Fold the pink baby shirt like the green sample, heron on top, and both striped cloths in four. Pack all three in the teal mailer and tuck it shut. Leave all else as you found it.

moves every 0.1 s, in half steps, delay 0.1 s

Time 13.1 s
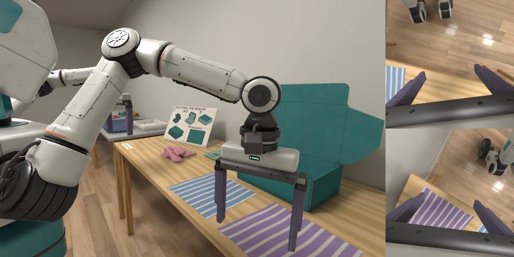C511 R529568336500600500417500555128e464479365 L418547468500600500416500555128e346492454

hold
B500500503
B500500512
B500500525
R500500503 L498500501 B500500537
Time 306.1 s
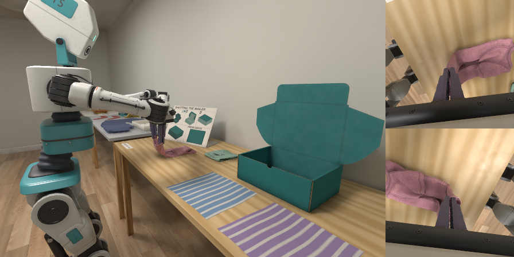C511 R456576527492599513424502435004e465519444 L443573546509599487591497542004e370518587

hold
hold
R500502500500500503500
L500500500 B501500500
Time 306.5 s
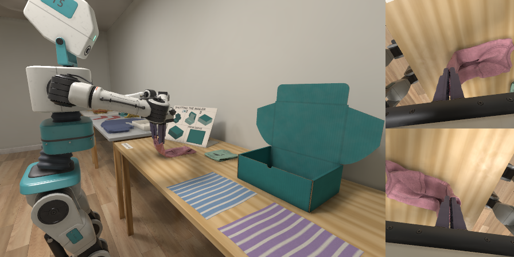C511 R456576527492599513424502435004e465519444 L442573547509599487591497542004e370518587

R500500500500500500500 B510500500
R500500500 B526500500
L504502502500500503500 B541500500
B550500500
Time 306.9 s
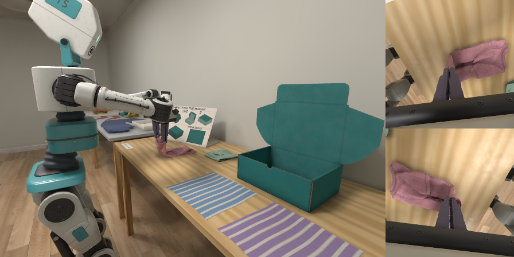C511 R464575532492599513424502435004e473519449 L451572552509599487591497542004e378518593

B552500500
B547500500
B537500500
B522500500
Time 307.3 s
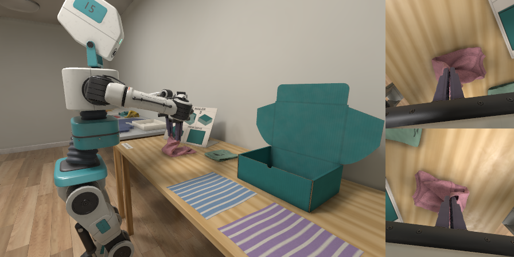C511 R482576543491599512424501435004e491519460 L469573563508599487591498542004e396518603

hold
L496498498
hold
hold
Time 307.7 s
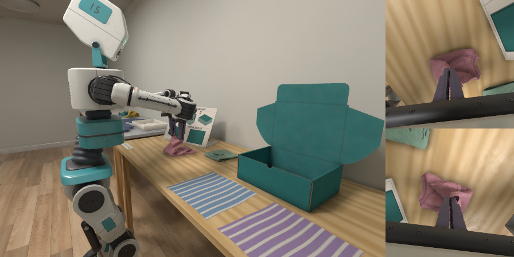C511 R483575544492599513424502435004e492519461 L470573563508599487591498542004e398518604

hold
hold
hold
R504502502 L504502502498500501500
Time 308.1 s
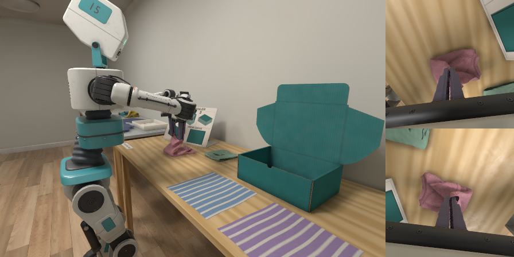C511 R483576544492599513424502435004e492519461 L470573564508599487591498542004e398518604

R507504505498500504500 L508506506
R513508510497498505500 L516510513497500505500
R519510513495498507500 L521516516495500507500
R519514513496500508500 L524520517495500507500
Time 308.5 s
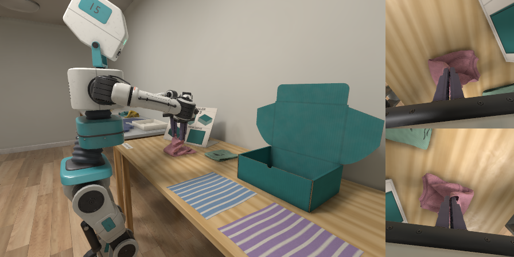C511 R486577546488599510425497434004e491519464 L473575566504599485591502542004e400518602

R519516513496500508500 L523522515495500507500
R517518512495500507500 L521522514494500508500
R516518510494500508500 L520524512494500508500
R515520509494500508500 L519528510495500509500
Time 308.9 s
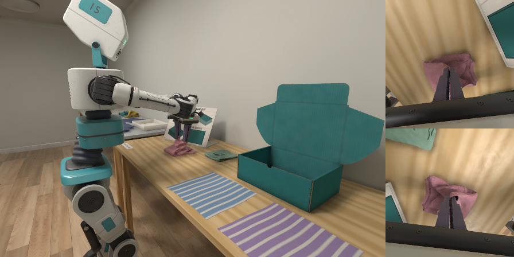C511 R490581548481598506425490435004e489519470 L478580569498598480590510541004e406519598

R515522509494502508500 L516530510495500509500
R514524507494502508500 L516530510496498508500
R514526507495502509500 L515530509496498508500
R514528507495502507500 L514532507496498508500
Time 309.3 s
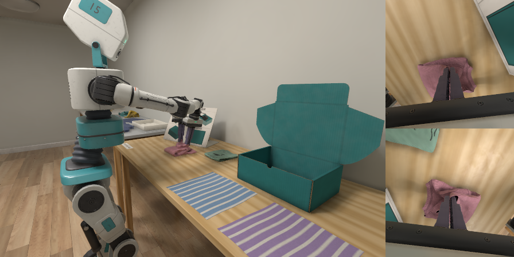C511 R493586550474596502425481436004e484519478 L482587571491597476589519541004e413520591

R511526507495502507500 L512530505495498507500
R507520505495500504500 L508522504497498505500
R504512502497500503500 L504514502
L501506502
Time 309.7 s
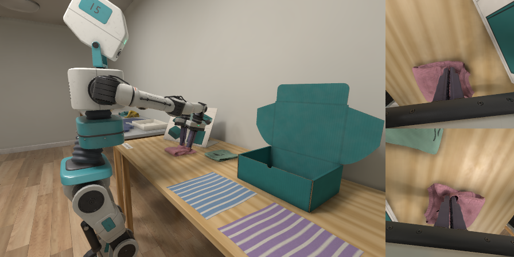C511 R495591551470595499426476437004e480518485 L484592572487595473588524542004e417520585

L501502502500500500500
hold
hold
hold
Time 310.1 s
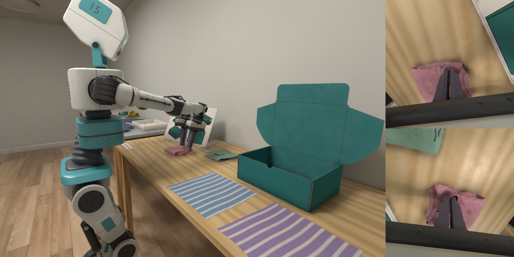C511 R495591551470595499426476437004e479518486 L484592572487596473588524542004e418520584

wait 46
R500500500500500500510 L500500500500500500510
R503500503502500499505 L501500502502500499505
R505500503502500496515 L503498503503500497515
R507498505503500495500 L507498505502500496500
R507498505503500495518 L509498505503500495518
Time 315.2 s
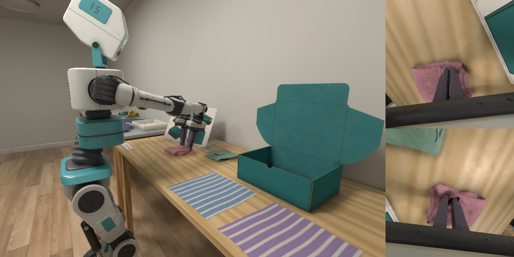C511 R496591551472596500425478437009e480518485 L484592572488596475588522542008e417520585

R508498504503502495500 L507498505503500495500
R507498502 L504498505502500496500
R504500502502500499500
L502500499502500499500
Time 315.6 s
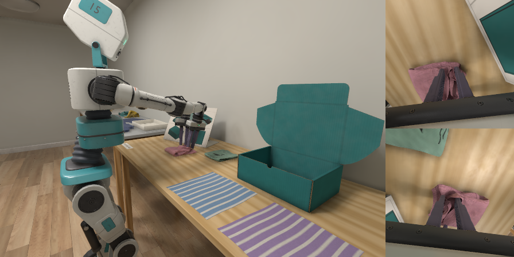C511 R497590552475597502424482437026e481518483 L486592573492597476589518542026e416520587

R500500500
L500500500
hold
hold
R505496503502500496500 L505496503500498497500
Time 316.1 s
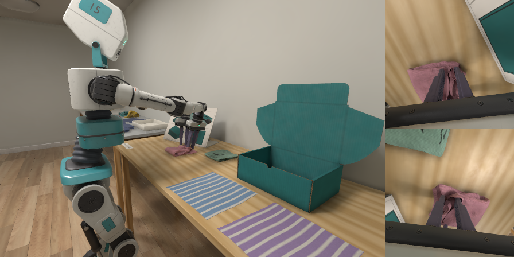C511 R497591552475597503424482437026e481518483 L486592573492597477589517543026e416520587

R512492508505500493509 L509490508503498495508
R516484510507502489500 L512484511507498489500
R518478509508502488513 L512478511507498489513
R514474504505500491500 L508472509506500492500
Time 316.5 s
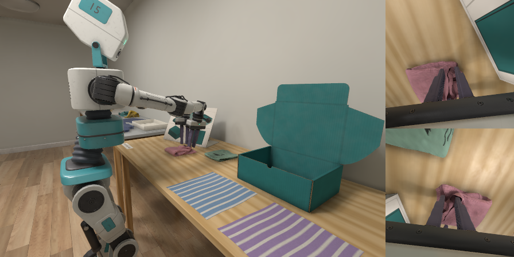C511 R500588554481598506423489437034e484517479 L488589575498598480589511544026e414519590

R509472498502500493500 L502470506505502493500
R508470494502498496500 L497468503503502497500
R508470491500498497505 L496466501503502500505
R508476491 L496472501
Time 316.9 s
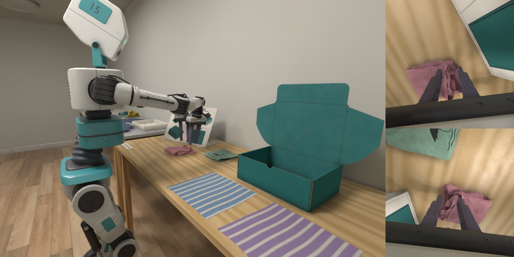C511 R502582553486599508423495436044e487515476 L488582576502599483590506544044e412516593

R504484492499498498500 L496482501
L498492501500500500500
R502498499500500500500
hold
